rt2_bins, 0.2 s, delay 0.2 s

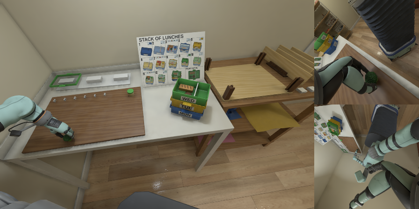R 139 -451 630, 38 83 41, -28 53 -80, 81, tips 13 -10 103, 18 89 104, 3 90 105. L 286 517 41, -4 16 -99, -22 96 17, 20, tips 13 -16 104, 13 -62 106, 5 -37 62. Base. Head 16 42. Camera 135 23 568, 63 21 -75, 28 -96 -3

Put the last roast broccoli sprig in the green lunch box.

0 128 128 128 128 128 128 0 128 128 128 128 128 128 128 128 128 128 128 128 128 128 128 242 129 124 127 129 133 126 128 128 126 128 128 128 128 128
